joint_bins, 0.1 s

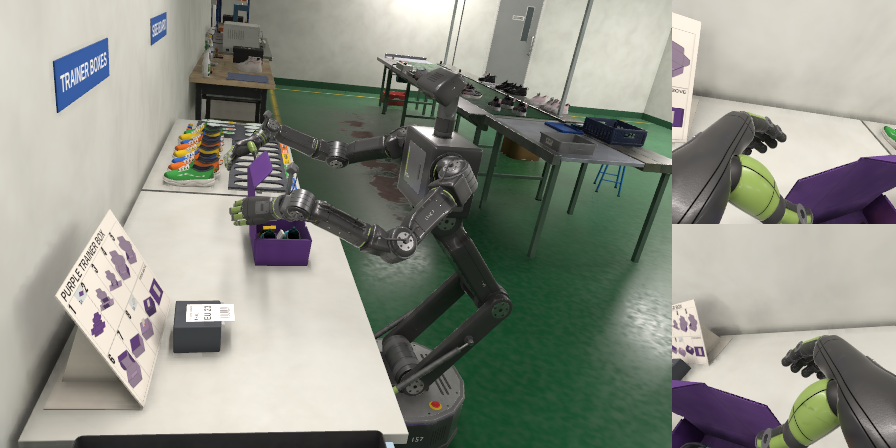R joints 58 36 -28 63 91 -63 22, 658 -218 228, -1 85 -53, 100 1 0, 80, tips 15 -1 124, 21 94 126, 4 94 125, -13 95 121, -28 96 107. L joints 54 35 -23 69 85 -63 26, 651 208 227, 1 -85 -53, -100 -1 -1, 81, tips 15 1 125, 21 -94 125, 4 -95 125, -12 -95 122, -28 -95 106. Torso joints 395. Base. Camera 781 1703 839, -23 -89 -39, -97 20 12

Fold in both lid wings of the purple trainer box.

124 125 126 133 124 134 132 213 128 128 128 128 128 128 128 128 128 128 128 128 128 128 128 124 125 126 132 123 133 131 214 128 128 128 128 128 128 128 128 128 128 128 128 128 128 128 128 128 128 128
